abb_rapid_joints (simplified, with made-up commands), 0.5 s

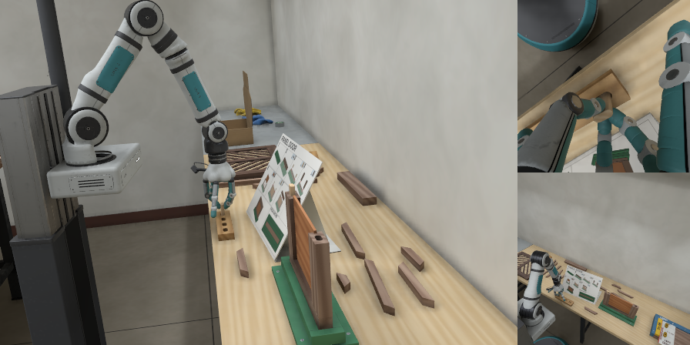R joints -23 30 129 0 21 16, 421 155 56, 0 0 -100, 99 11 0, 7, tips 0 -10 145, 102 -33 138, 6 11 145, -6 10 146, -101 -33 139. Torso joints 738. Base. Camera 568 -1571 644, -1 96 -27, 100 -1 -8
MoveAbsJ [-23.0,29.9,129.1,0.4,21.0,16.4], v10, fine, tool0;
g_MoveTo 7.2;
Set_thumb [0.0,-10.4,145.1];
Set_index [102.5,-33.2,138.1];
Set_middle [6.1,10.9,145.5];
Set_ring [-6.0,10.3,145.6];
Set_little [-101.2,-33.0,139.1];
Set_torso [737.5];
Set_base [0.0,0.0,0.0];

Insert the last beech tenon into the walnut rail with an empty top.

MoveAbsJ [-22.3,24.3,130.2,0.1,24.8,16.0], v80, fine, tool0;
g_MoveTo 29.4;
Set_thumb [0.0,25.3,112.4];
Set_index [96.7,-31.0,141.7];
Set_middle [-10.9,-18.1,117.4];
Set_ring [11.1,-18.7,117.5];
Set_little [-100.1,-32.7,140.2];
Set_base [0.1,0.2,0.0];
